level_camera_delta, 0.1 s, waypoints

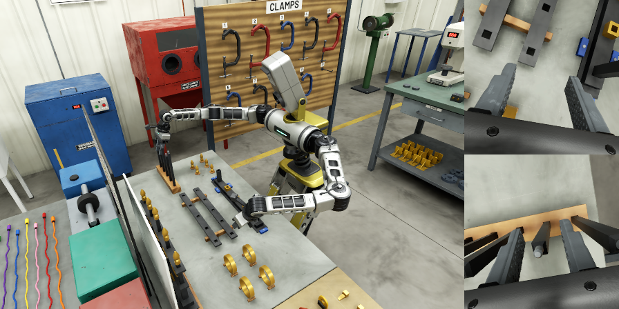R -445 844 1403, -29 94 -17, -52 0 86, 40. L -1 877 871, -29 83 48, 78 -9 62, 55. Base. Camera 1019, -2 53 85, 100 4 0

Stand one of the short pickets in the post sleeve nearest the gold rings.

R501500501500500500463 L500500500500499500501 B500500500
